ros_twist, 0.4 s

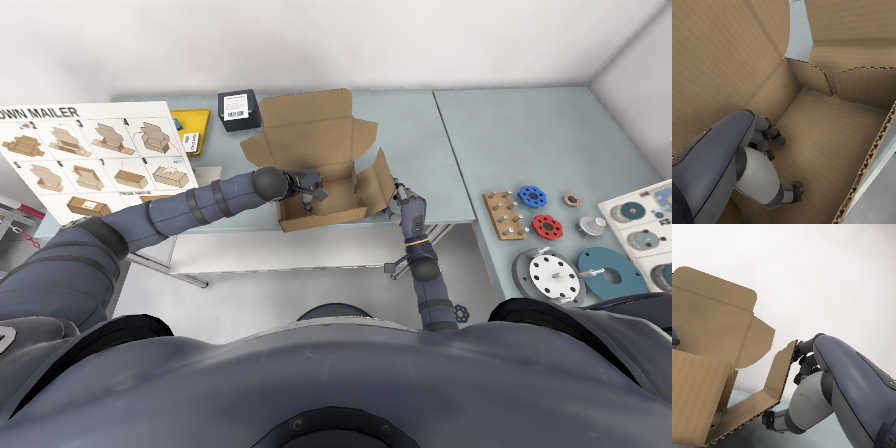R 457 -157 916, 87 40 -29, 38 -15 91, 44, tips 15 6 124, 15 87 125, 6 44 74, -9 40 65, -21 40 59. L 478 42 867, -5 -13 -99, -93 37 0, 34, tips 15 -13 123, 15 -80 125, 6 -43 74, -10 -40 66, -21 -39 60. Base. Head -2 64. Camera 110 -3 1449, 44 -2 -90, -4 -100 0

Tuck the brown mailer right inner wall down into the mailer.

right_twist: {linear: {x: -0.013, y: 0.070, z: 0.047}, angular: {x: -0.45, y: -0.36, z: 0.39}}
right_gripper: {position: 0.032}
right_thumb: {thumb_x: 0.000, thumb_y: 0.016, thumb_z: 0.000}
right_index: {index_x: 0.000, index_y: -0.012, index_z: 0.000}
right_middle: {middle_x: 0.000, middle_y: 0.000, middle_z: -0.005}
right_ring: {ring_x: 0.000, ring_y: 0.000, ring_z: -0.005}
right_little: {little_x: 0.000, little_y: 0.000, little_z: -0.003}
left_twist: {linear: {x: 0.000, y: 0.000, z: 0.000}, angular: {x: 0.00, y: 0.00, z: 0.00}}
left_gripper: {position: 0.044}
left_thumb: {thumb_x: 0.000, thumb_y: -0.007, thumb_z: 0.001}
left_index: {index_x: 0.000, index_y: 0.001, index_z: 0.002}
left_middle: {middle_x: 0.000, middle_y: 0.000, middle_z: 0.000}
left_ring: {ring_x: 0.000, ring_y: 0.000, ring_z: 0.000}
left_little: {little_x: 0.000, little_y: 0.000, little_z: 0.000}
cmd_vel: {linear: {x: 0.000, y: 0.000}, angular: {z: 0.000}}
head: {pan: 0.00, tilt: 0.00}
